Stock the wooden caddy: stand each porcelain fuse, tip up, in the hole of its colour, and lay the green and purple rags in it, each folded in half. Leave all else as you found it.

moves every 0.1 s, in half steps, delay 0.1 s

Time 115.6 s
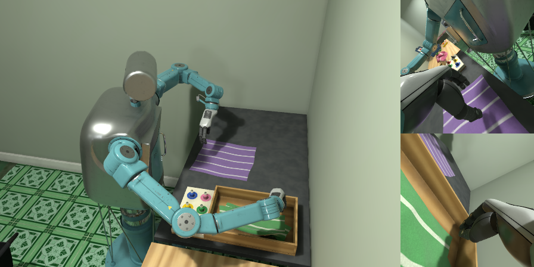C536 R571753472540590518523471593000t515537625i521549625m504551626e480716425 L498739575500600500532500595064t515493624i521413626m504414625e465690653

R500504500498500500500t500505498i500499499m500499499
R502510498496498504500
R504522498491498507500t500505499i500498499m500499500
R508536497485498510500t501505499
R506540497485498510500
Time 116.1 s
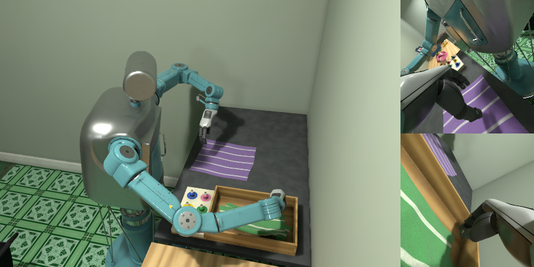C536 R571755472537591516523474594000t514539624i521548625m504550625e481715427 L498739575500600500532500595064t515493624i521413626m504414625e465690653

R504534498491500507500t501504499i500501500
R502524500496500504500
Rt501503499
Rt501507498i499495498m500498499
Rt502511496i499493497m500496498
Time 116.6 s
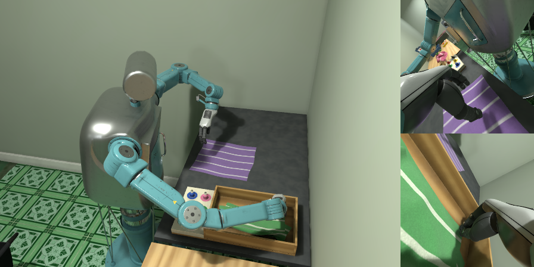C536 R572762471532594509524483596000t514539625i521548625m504549625e484715431 L498739575500600500532500595064t515493624i521413626m504414625e465690653

Rt502512496i499492497
R500506500
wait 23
R501504492
R504504484
R505504476
R503504476
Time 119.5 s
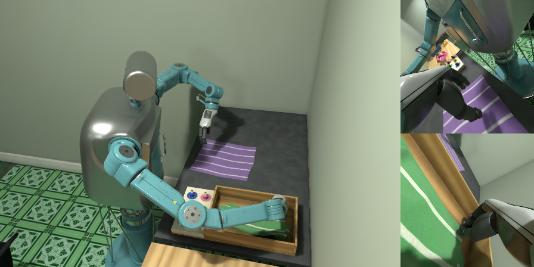C536 R572762470532594509524483596000t513541624i521547625m504548624e485714431 L498739576500600500532500595064t515493624i521413626m504414625e465690653

R503504474
R503504474
R503504476
R502504478
R502502486
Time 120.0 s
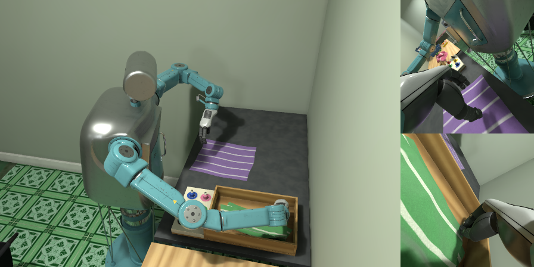C536 R573762464532594509524483596000t513541624i521547625m504548624e485713431 L498739575500600500532500595064t515493624i521413626m504414625e465690653

hold
hold
R501504490
R500504484
R500504482
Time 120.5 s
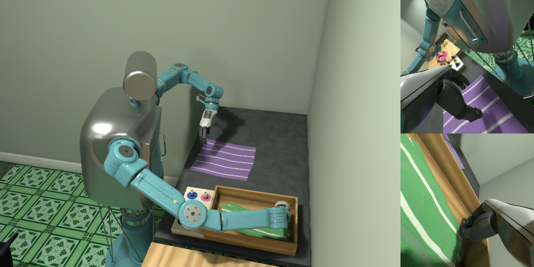C536 R573762462532594509524483596000t513541624i521547625m504548624e485713431 L498739576500600500532500595064t515493624i521413626m504414625e465690653

R500500482
R497488488
R496468498t503510497i499493497m501498499e493488477
R495440509t502500500i500504501m500508502e493478471
R492420519500500502500t501481501i502525504m499522503
